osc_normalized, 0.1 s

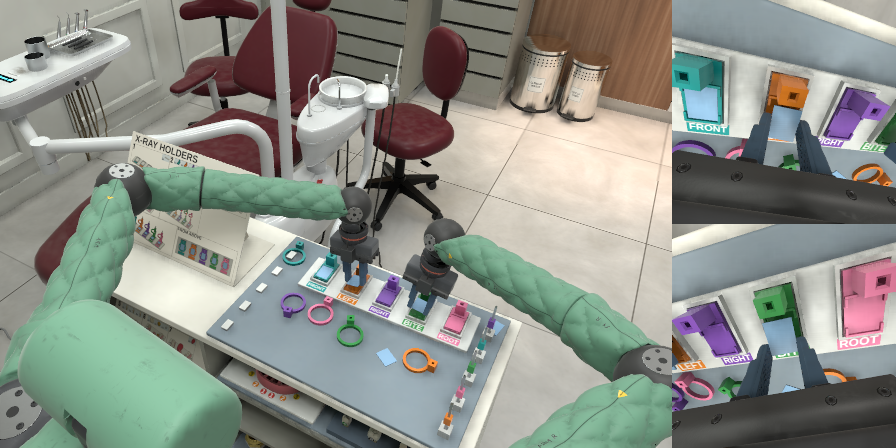R 800 -83 64, -11 12 -99, -1 -99 -12, 30. L 811 93 60, -10 -12 -99, 2 -99 12, 30. Base. Camera -75 -323 1055, 68 36 -64, 48 -88 1

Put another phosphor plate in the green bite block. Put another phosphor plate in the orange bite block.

[0.000, 0.000, 0.000, 0.000, 0.000, 0.000, 0.56, 0.000, 0.000, -0.008, -0.002, 0.007, 0.000, 0.56, 0.000, 0.000, 0.000]
